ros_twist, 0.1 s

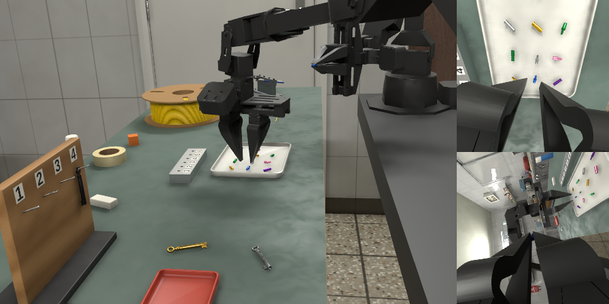R 290 -106 156, 54 84 0, 0 0 -100, 3. L 411 48 31, 1 0 -100, -96 29 -1, 18. Camera 291 817 311, 18 -93 -33, -98 -17 -6

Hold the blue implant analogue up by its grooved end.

right_twist: {linear: {x: -0.003, y: 0.002, z: -0.001}, angular: {x: 0.00, y: 0.00, z: 0.00}}
right_gripper: {position: 0.000}
left_twist: {linear: {x: -0.002, y: 0.002, z: -0.014}, angular: {x: 0.00, y: 0.00, z: 0.00}}
left_gripper: {position: 0.018}
